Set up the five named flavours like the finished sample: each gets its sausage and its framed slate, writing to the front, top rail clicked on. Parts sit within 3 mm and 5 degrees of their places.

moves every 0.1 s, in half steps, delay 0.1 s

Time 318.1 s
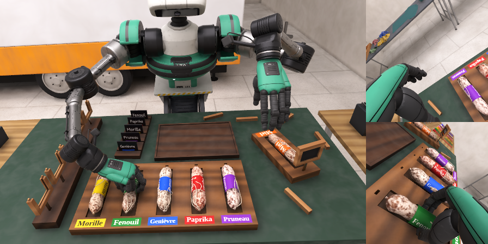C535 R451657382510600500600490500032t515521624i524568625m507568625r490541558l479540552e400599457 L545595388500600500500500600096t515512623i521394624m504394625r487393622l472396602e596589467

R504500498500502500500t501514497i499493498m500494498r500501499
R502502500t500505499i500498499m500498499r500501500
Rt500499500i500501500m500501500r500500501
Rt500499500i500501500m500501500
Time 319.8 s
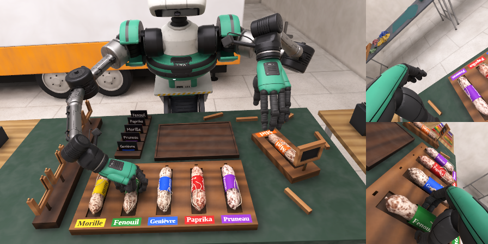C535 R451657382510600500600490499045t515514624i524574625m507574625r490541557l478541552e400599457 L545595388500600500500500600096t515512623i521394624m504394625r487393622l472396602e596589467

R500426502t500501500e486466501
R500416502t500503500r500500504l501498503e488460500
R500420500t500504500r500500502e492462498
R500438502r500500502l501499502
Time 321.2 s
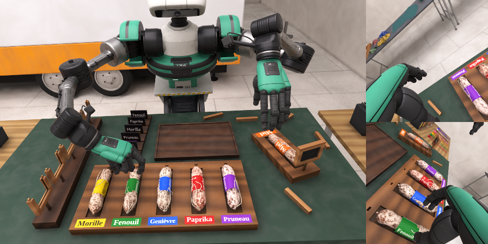C535 R451637382510600500600490499069t515504626i523590627m506587627r490539584l480537570e397590457 L545595388500600500500500600096t515512623i521394624m504394625r487393622l472396602e596589467

Rr498557527l491562527
Rr501533506l495549504
Rt500498500r501516498l499524494
Rr500509498l501509496
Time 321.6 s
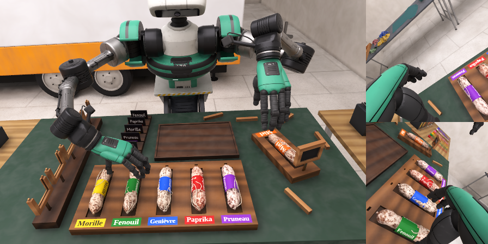C535 R451637382510600500600490499096t515489623i521606624m504606625r487599624l472597606e397590457 L545595388500600500500500600096t515512623i521394624m504394625r487393622l472396602e596589467

Rl500505497
Rl500503498
R498498502t500502501i500494502m500498500r500498500l500498501
R481492515500498502500t500507501i500488501m500492500r500493500l500495503
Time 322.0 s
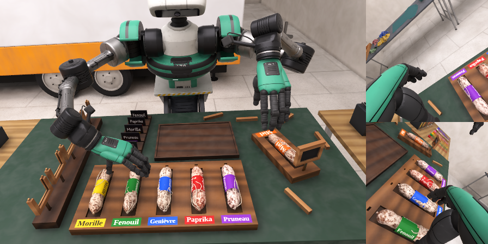C535 R451637382510600500600490499096t515488623i521606624m504606625r487606622l472601604e397590457 L545595388500600500500500600096t515512623i521394624m504394625r487393622l472396602e596589467

R457484530500496502500t500512501i500485501m500488500r500489500l500491504
R434474544500494502500t500513501i500489500m500488500r500489500l500490504
R422472553500494502500i500490500m500488500r500489500l500491503
R416470555500494504500i500489500m500488500r500489500l500490501
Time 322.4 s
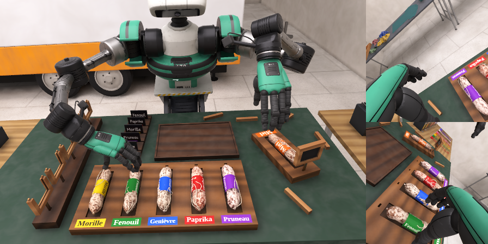C535 R442633388508600500600492502074t515502627i521589626m504593625r487593622l472591609e388589464 L545595388500600500500500600096t515512623i521394624m504394625r487393622l472396602e596589467

R416470557500494504500t500503498i500490500m500488500r500489500l500488500e444484554
R416468557502492504500t500508499i500489500m500488500r500488500l500490500e452482552
R416468557502492504500t500510500i500495500m500489500r500488500l500496500e456482554
R416472557502492504500t500512500i500494500m500495500r500495500l500496500
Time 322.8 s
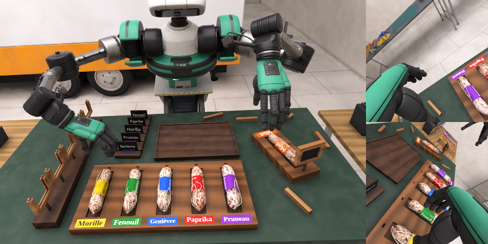C535 R425627399506600500600494507052t515509624i521575626m504577625r487578622l472577609e377586475 L545595388500600500500500600096t515512623i521394624m504394625r487393622l472396602e596589467

R416478557500492504500t500511500m500496500r500495500
R414488557500492504500t500502500i500496500
R414498557502494504500t501500500i500499500r500498500
R414512557502494504500t500501500
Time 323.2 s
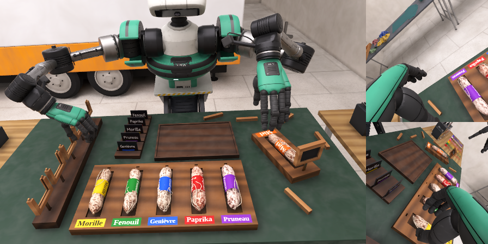C535 R407623410503600499599497512038t515518624i521571626m504572625r487572622l472574609e370585486 L545595388500600500500500600096t515512623i521394624m504394625r487393622l472396602e596589467

R418524555500492504500t500508499i500497499m500498499
R428530549t500502500i500501500m499500500
R441532540500494502500t500502500m500501500
R465520523i500502500
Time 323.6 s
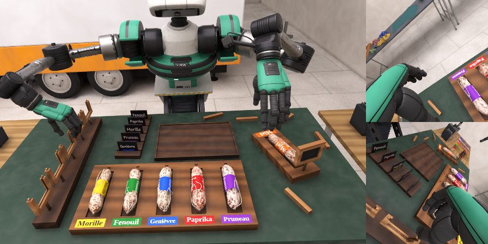C535 R392628420501600499599499516034t515522624i521570625m504571625r487572622l472574609e366586496 L545595389500600500500500600096t515512623i521394624m504394625r487393622l472396602e596589467

R486510509
R498500500
hold
hold
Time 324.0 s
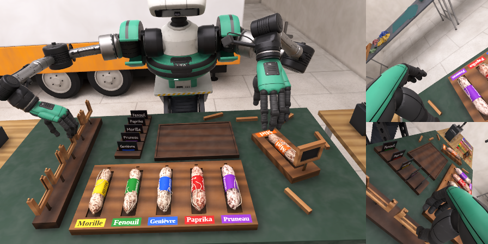C535 R388630422500600500598500517034t515522624i521571625m504572625r487572622l472574609e366586497 L545595388500600500500500600096t515512623i521394624m504394625r487393622l472396602e596589467

hold
R496522498500500496500t500502500i500498500m500498500r500497500l500498500
R490548494502498492500i500499500m500499500r500496500l500496500
R492570494502498492500t501510498i500495499m500497499
R498576496500500496500t500501500i500499500m500499500
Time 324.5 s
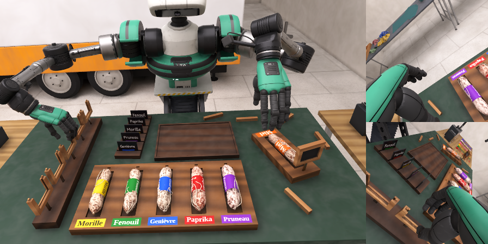C535 R387636422504600500598497518031t515524624i521570625m504571625r487569622l472571609e366588495 L545595389500600500500500600096t515512623i521394624m504394625r487393622l472396602e596589467

R502566500t500508498i500496499m500498499
R504548502t499498501i500500501m500499501
R502524502t500503500i500499500m500499500
Rt501511497i500494498m500497499
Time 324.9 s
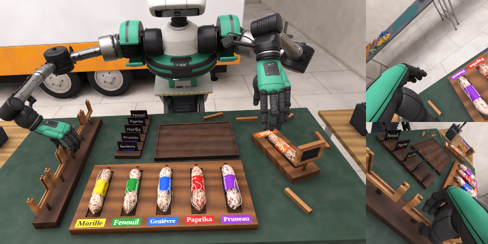C535 R388648422504600500598496517024t515529624i521567625m504569625r487568622l472570609e366591495 L545595388500600500500500600096t515512623i521394624m504394625r487393622l472396602e596589467

R500500500t500498501i500501500m500499500
Rt499497502i500500501m500499501r500497500l500497500
Rt499493502i500504501m500497501r500494500l500495500
R500500500m500495500r500494500l500494500
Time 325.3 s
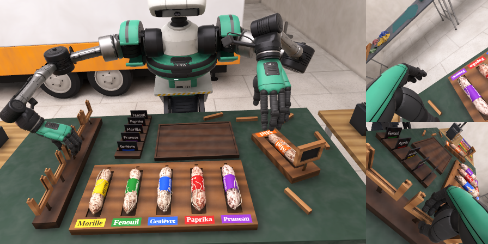C535 R388649422504600500598496518022t515529625i521566625m504567625r487566622l472568609e366591495 L545595388500600500500500600096t515512623i521394624m504394625r487393622l472396602e596589467

Rm500495500r500494500l501494500
Rm500495500r500494500l501494500
Ri500501500m500495500r500494500l500494500
Rm500495500r500494500l500494500
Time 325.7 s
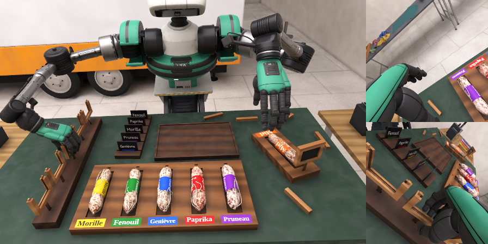C535 R388649422504600500598496518022t515528625i521568625m504560625r487558622l473560609e366591495 L545595388500600500500500600096t515512623i521394624m504394625r487393622l472396602e596589467

Rm500495500r500494500l500494500
Ri500501500m500495500l500495500
Rm500495500
Rt501507499i500498500m500499499r500505499l500505500
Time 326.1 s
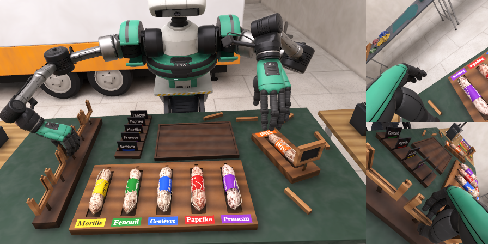C535 R388649422504600500598496518020t515528625i521569625m504555626r487552622l472553610e366591495 L545595388500600500500500600096t515512623i521394624m504394625r487393622l472396602e596589467

Rt501516496i500493499m500497498
Rt502523492i500489497m500495496
Rt501518494m500492496r501500500
Rt500516494i499492498m501487494r501498499l500499500
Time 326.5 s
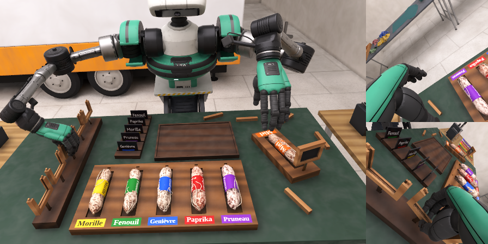C535 R388649422504600500598496518009t516536623i521564624m504557626r487557621l472559610e366591495 L545595388500600500500500600096t515512623i521394624m504394625r487393622l472396602e596589467

hold
Rt500517494i500492498r500498499
Rr500499500
Rt499518493i500492498
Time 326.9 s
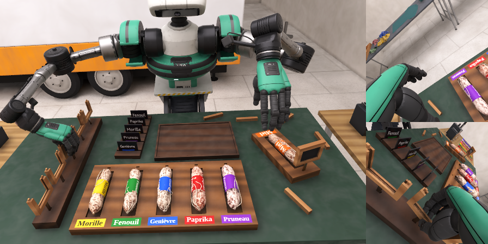C535 R388649422504600500598496518009t517536623i521563624m504556626r488555620l472558610e366591495 L545595388500600500500500600096t515512623i521394624m504394625r487393622l472396602e596589467

Rt499519493m500487494
R500488502r500499500
R498468502e498486502
R498444500
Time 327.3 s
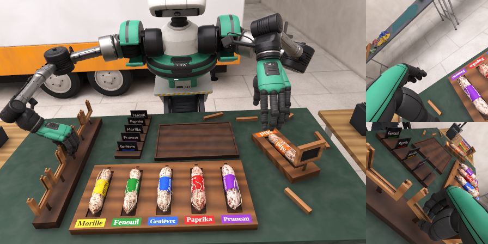C535 R388648422504600500598496518009t517536623i521563625m503556626r488554621l472558610e366590496 L545595388500600500500500600096t515512623i521394624m504394625r487393622l472396602e596589467

R498426500
R506416502500502500500
R520406499500506500500
R550422496500516500500
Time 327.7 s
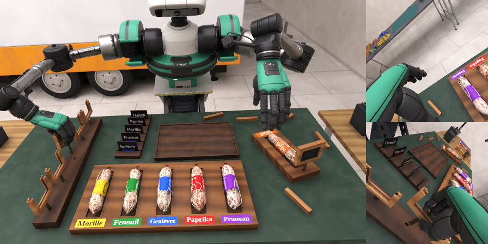C535 R388633422504600500599496517008t516536623i521563625m503556626r488554621l472558610e366587496 L545595388500600500500500600096t515512623i521394624m504394625r487393622l472396602e596589467

R584456493502528500500t498519493i500491497
R608486490502536500500
R616498490500538500500
R618502490500538500500
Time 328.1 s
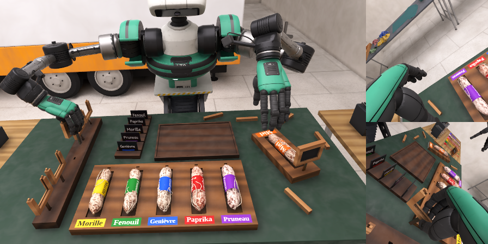C535 R405624420504600500600496497009t516535624i521562624m503556626r488554621l472558610e365586499 L545595389500600500500500600096t515512623i521394624m504394625r487393622l472396602e596589467

R618502490500538500500e502492492
R618500488500538500500
R618500488500540500500t498519492i500492497m502487493
R618502488500540500500
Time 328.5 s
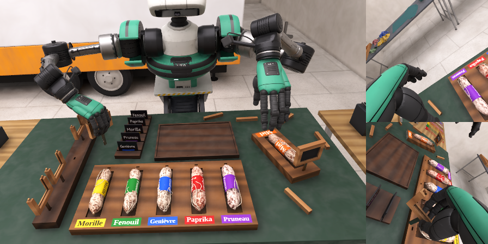C535 R428624418503600500596497472009t516535624i521562624m503556626r488554621l472558610e366585496 L545595388500600500500500600096t515512623i521394624m504394625r487393622l472396602e596589467

R618502488498540500500
R618500486498538500500
R618500486498538500500
R618500486498540498500e539488430
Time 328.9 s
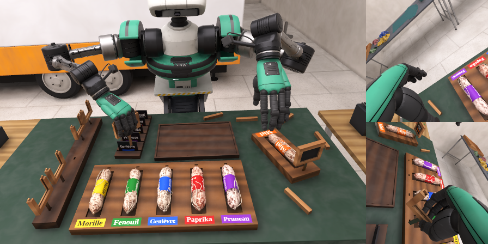C535 R452624416503600499585497448009t515535623i521562624m503556626r488554621l472558610e371585485 L545595389500600500500500600096t515512623i521394624m504394625r487393622l472396602e596589467

R618500488498540498500
R618500488498540500500
R618500488498540500500
R618500486498540500500
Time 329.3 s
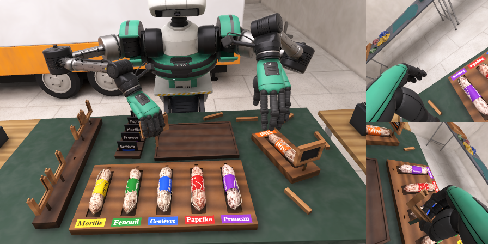C535 R475624414503600499568497427009t515535623i521562624m503556626r488554621l472558610e383582469 L545595389500600500500500600096t515512623i521394624m504394625r487393622l472396602e596589467

R618498486498538500500e605482418
R618498488498538500500e615480426
R618498488498540498500t498519493m502486493r500499500e626482435
R618502488498540498500e630486447
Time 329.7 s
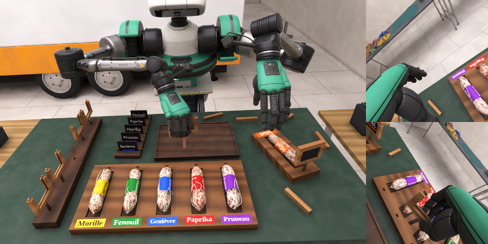C535 R499624411503600499547498412009t515535623i521561624m503556626r488554621l472558610e405579454 L545595388500600500500500600096t515512623i521394624m504394625r487393622l472396602e596589467

R618500488498538498500e637488459
R610516490498536500500e631498473
R596544490498532500500e621516484
R570566491498524500500e590528493
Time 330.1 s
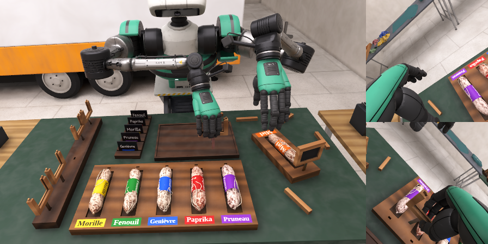C535 R521627409502600498523498403009t515535624i521561624m504556626r488553621l472558610e431578447 L545595388500600500500500600096t515512623i521394624m504394625r487393622l472396602e596588467

R536572495e550534496
R510556498e516526499
R498528500498502498500
R500508502
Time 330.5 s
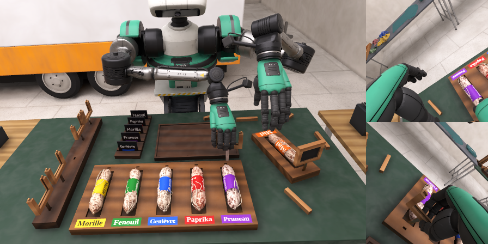C535 R529639409502600498515498401009t515535624i521561624m504556626r488553621l472558610e438583447 L545595388500600500500500600096t515512623i521394624m504394625r487393622l472396602e596589467

R500500500500500500500
R500500500
hold
hold
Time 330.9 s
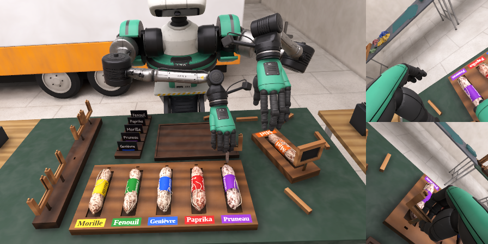C535 R529639409503600498515497401009t515535624i521561624m504556626r488553621l472558610e438583447 L546595388500600500500500600096t515512623i521394624m504394625r487393622l472396602e596589467

R500498504500492502500
R500498508500484504500i499494498m501485492r500498499
R500500512500480504500
R500502510502480504500
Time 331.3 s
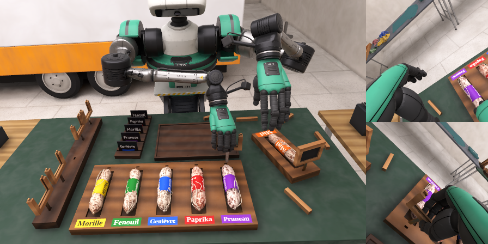C535 R529639410501600498522498402009t515535624i520561624m502555626r488553620l472558610e437583447 L545595388500600500500500600096t515512623i521394624m504394625r487393622l472396602e596589467

R498502506
R500500502500494502500
R500498502500498500500t497520492m504485491
hold
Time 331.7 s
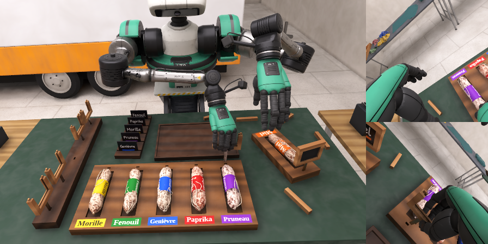C535 R528640411500600498529498404009t515534624i520561624m501555626r488552620l472558610e436583447 L545595388500600500500500600096t515512623i521394624m504394625r487393622l472396602e596589467

hold
Rr500501501
R500500500
R500506500502496496500
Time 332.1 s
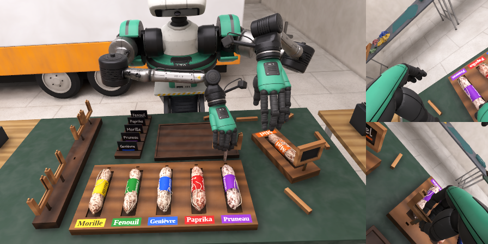C535 R528640411500600498529499404009t514534624i520561624m501554625r488552620l472558610e435583447 L545595388500600500500500600096t515512623i521394624m504394625r487393622l472396602e596589467

R500510500504492494500
R498516500506490492500
R498516500504492494500
R500518500502494496500
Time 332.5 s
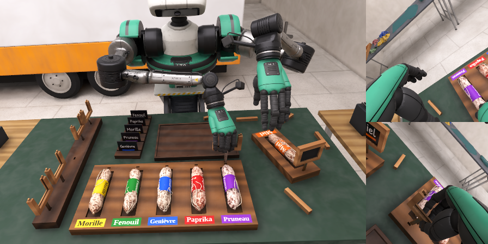C535 R529642411504600501534500406009t514534624i520561624m501554625r488552621l472558610e432586447 L545595388500600500500500600096t515512623i521394624m504394625r487393622l472396602e596589467

R500516500
hold
R500502500
Rt496520492r500502500
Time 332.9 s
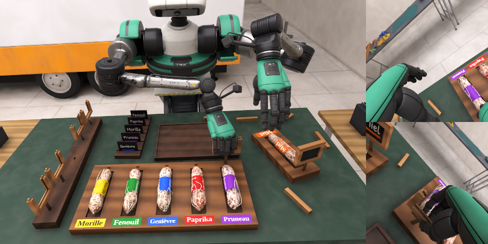C535 R529645411505600502536500407009t514534624i520561624m501554625r488552621l472558610e432587447 L545595388500600500500500600096t515512623i521394624m504394625r487393622l472396602e596589467

hold
R500500500
R500504500r500499500
R500510500500502500500
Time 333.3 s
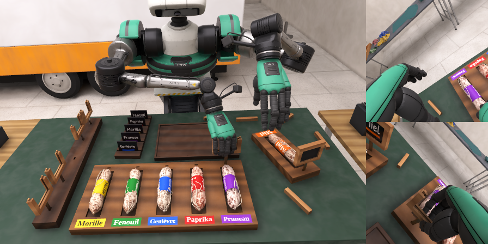C535 R529645411505600502536500407009t513534624i520561624m501555625r488553620l472558610e432588447 L545595388500600500500500600096t515512623i521394624m504394625r487393622l472396602e596589467

R500514502
R500516502e504500500
R500514502t498510497i500497499m503492496r500501500
R500506500t500501500i500499500m500499500r500501500
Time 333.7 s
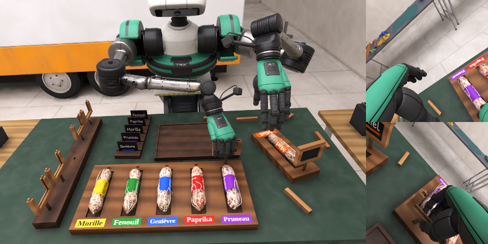C535 R529648411505600502535500406009t513534624i520561624m501555625r488552621l472558610e433588447 L545595388500600500500500600096t515512623i521394624m504394625r487393622l472396602e596589467

Rt500499500i500501500m500501500l500501500
Rt500499500i500502500m499501500r500502500l500502500
Rt500499499i500503500m499502499r500503500l500503500
Rt500498499i500503500m499502499r500503500l500504500
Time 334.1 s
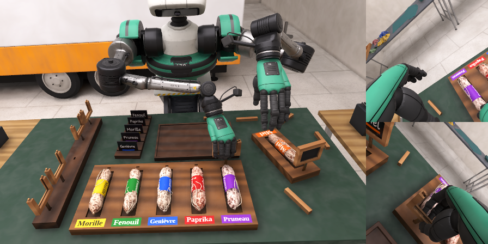C535 R529648411505600502535500406013t514532624i520563624m500557626r487554620l472559610e433588447 L545595388500600500500500600096t515512623i521394624m504394625r487393622l472396602e596589467

Rt500495500i500506501m500508499r500505500l500508500
Rt501496501i501505501m501509500r500510501l500508500
Ri501502501m503507501r500509501
Ri501499501r500507501
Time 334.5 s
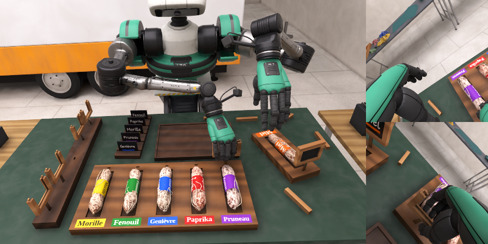C535 R529648411505600502535500406025t514528624i520569625m501565625r487562621l472567610e433588447 L545595388500600500500500600096t515512623i521394624m504394625r487393622l472396602e596589467

Ri500497500m502500500
hold
Rm501500500
hold
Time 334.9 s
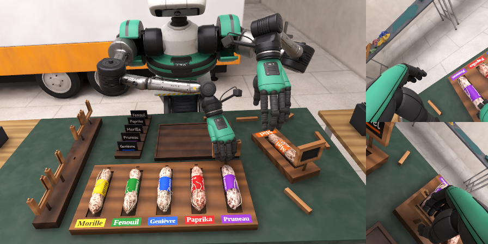C535 R529648411505600502535500406024t514527624i521566625m503566625r487567622l472569610e433588447 L545595388500600500500500600096t515512623i521394624m504394625r487393622l472396602e596589467

hold
R500472500
R500442502
R502416502
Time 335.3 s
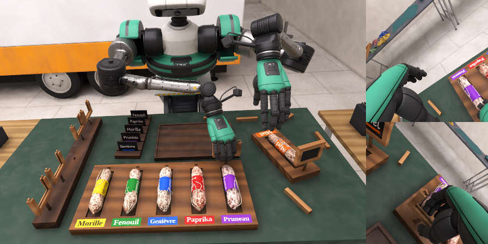C535 R529645411505600502535500406024t514527624i521566625m504567626r487567622l472569610e432586447 L545595388500600500500500600096t515512623i521394624m504394625r487393622l472396602e596589467

R498410502t501497500i500503500m500503500r500503500l501503500e498458500
R490404500500490500500t501495500i500505500m500505500r500505500l501505500e484454503
R476410499500480502500
R440442494502470502500
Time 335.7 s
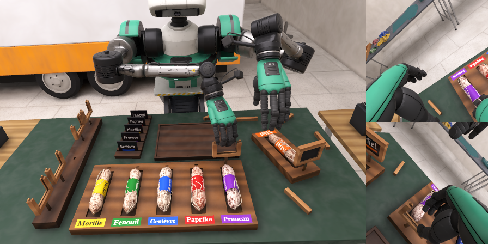C535 R528627411505600501539499408031t515524624i521570625m504570626r487571622l473572610e429578448 L546595388500600500500500600096t515512623i521394624m504394625r487393622l472396602e596589467

R404482492502466502500t500499500
R381504488502466500500e379516528
R379508486502466500500e387516536
R381508488502466502500e396516544
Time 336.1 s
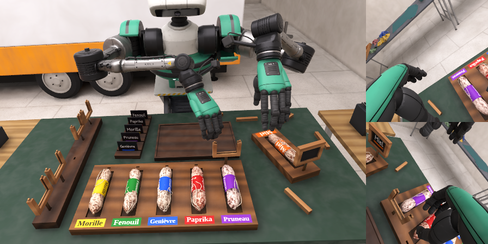C535 R509623408504600502558499419034t515522624i521571625m504572626r487572622l473573610e407580453 L545595388500600500500500600096t515512623i521394624m504394625r487393622l472396602e596589467

R383508488502466502500e406520548
R385504488500464502500e416518551
R383508488500464502500e424520553
R383506488500464502500
